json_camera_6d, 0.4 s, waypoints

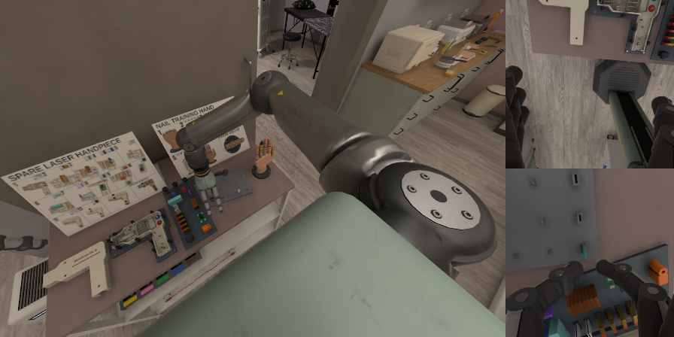R -185 117 752, 5 71 71, 36 65 -67, 13, tips 0 -16 145, 23 101 131, 0 14 146, -23 101 130. L -491 183 306, 0 60 80, 82 -46 34, 126, tips 0 76 145, 23 -74 147, 0 -74 147, -23 -74 147. Base. Head -35 53. Camera 746, 0 -60 -80
{"right": {"position": [-0.185, 0.117, 0.752], "rotation": [0.932, -0.288, 0.221, 0.359, 0.646, -0.674], "gripper": 0.013, "thumb": [0.000, -0.016, 0.145], "index": [0.023, 0.101, 0.131], "middle": [0.000, 0.014, 0.146], "ring": [-0.023, 0.101, 0.130]}, "left": {"position": [-0.491, 0.183, 0.306], "rotation": [-0.572, -0.657, 0.491, 0.820, -0.457, 0.343], "gripper": 0.126, "thumb": [0.000, 0.076, 0.145], "index": [0.023, -0.074, 0.147], "middle": [0.000, -0.074, 0.147], "ring": [-0.023, -0.074, 0.147]}, "base": [0.000, 0.000, 0.000], "head": [-0.609, 0.926]}

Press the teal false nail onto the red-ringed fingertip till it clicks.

{"right": {"position": [-0.185, 0.120, 0.757], "rotation": [0.932, -0.288, 0.220, 0.359, 0.646, -0.674], "gripper": 0.013, "thumb": [0.000, -0.016, 0.145], "index": [0.023, 0.104, 0.128], "middle": [0.000, 0.015, 0.146], "ring": [-0.023, 0.102, 0.129]}, "left": {"position": [-0.491, 0.183, 0.306], "rotation": [-0.572, -0.658, 0.491, 0.820, -0.457, 0.344], "gripper": 0.126, "thumb": [0.000, 0.076, 0.145], "index": [0.023, -0.074, 0.147], "middle": [0.000, -0.074, 0.147], "ring": [-0.023, -0.074, 0.147]}, "base": [0.000, 0.000, 0.000], "head": [-0.608, 0.926]}
